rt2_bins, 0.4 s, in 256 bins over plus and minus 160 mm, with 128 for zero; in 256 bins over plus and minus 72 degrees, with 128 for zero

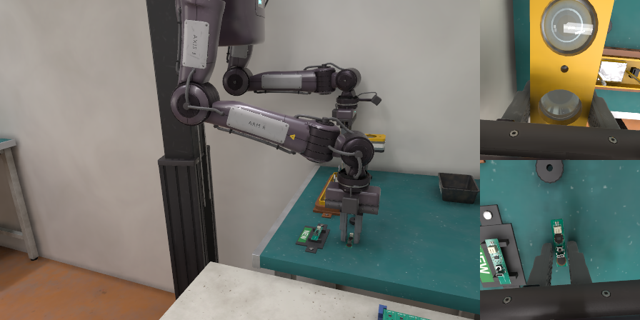R 358 -234 15, -1 0 -100, 98 -22 -1, 18. L 374 190 115, 0 0 -100, -22 -98 0, 56. Base. Camera 278 -992 446, -21 93 -31, 98 20 -5

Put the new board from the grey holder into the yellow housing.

0 128 128 134 128 128 128 194 128 128 128 128 128 128 149 128 128 128
